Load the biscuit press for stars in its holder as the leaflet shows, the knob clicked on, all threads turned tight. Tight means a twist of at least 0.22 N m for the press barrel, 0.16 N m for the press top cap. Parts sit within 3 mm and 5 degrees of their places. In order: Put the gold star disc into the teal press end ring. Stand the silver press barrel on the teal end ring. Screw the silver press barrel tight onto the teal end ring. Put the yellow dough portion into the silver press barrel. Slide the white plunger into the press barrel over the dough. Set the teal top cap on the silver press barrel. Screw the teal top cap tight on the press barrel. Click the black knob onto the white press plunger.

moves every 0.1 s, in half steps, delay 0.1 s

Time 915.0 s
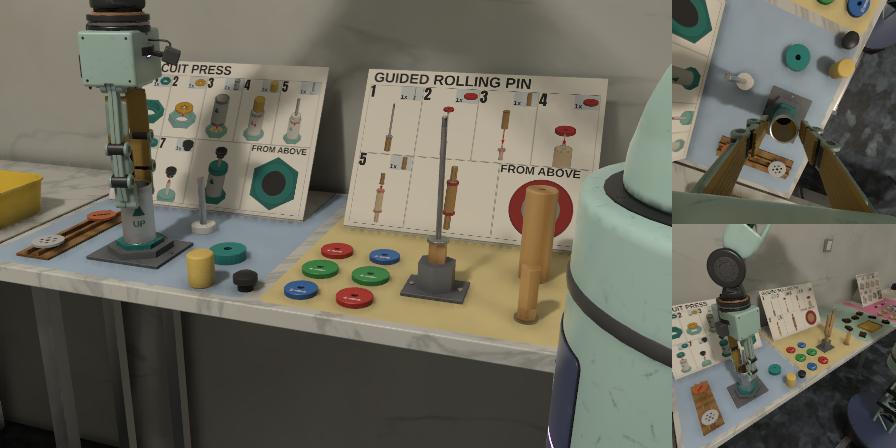C520 R421580511500600500500500400062e477406457

R502500499500418500500
R502500499500418500500
R500500500500418500500
R500500500500416500500
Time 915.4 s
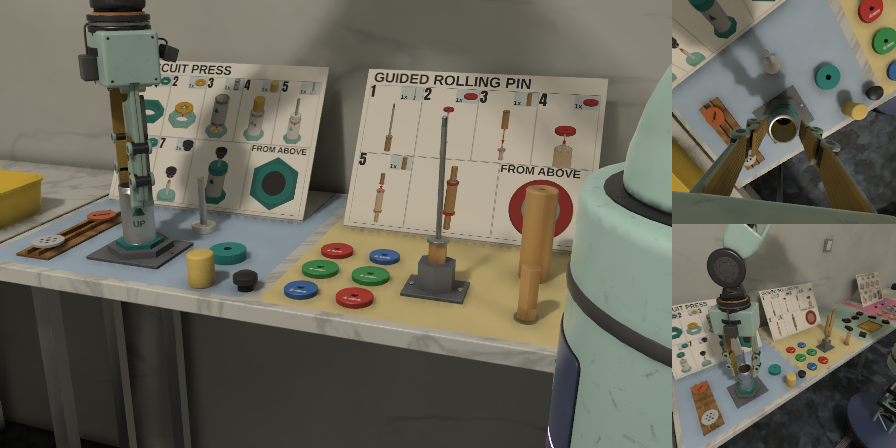C520 R421580511500600500557500418062e477406457

R500502500500418500500
R500500500500418500500
R500500500500418500500
R500500500501418502500
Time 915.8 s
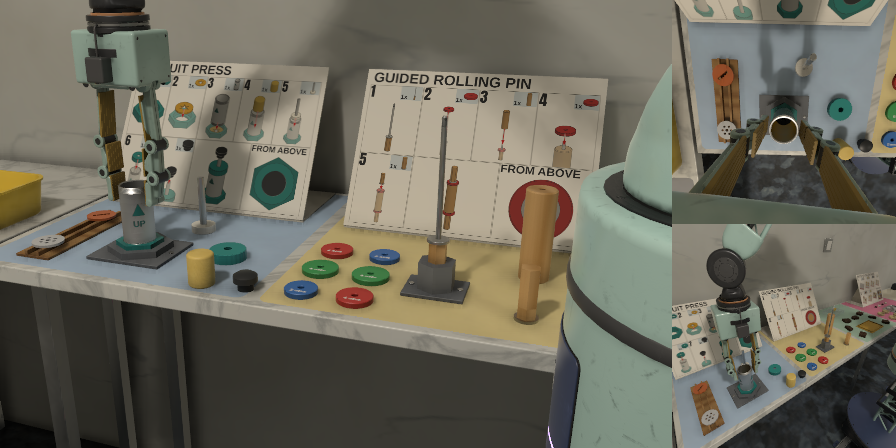C520 R421580511500600500594500466062e477406457

R500500500501418502500
R500500500500418500500
R500500500500418500500
R500500500500422500479
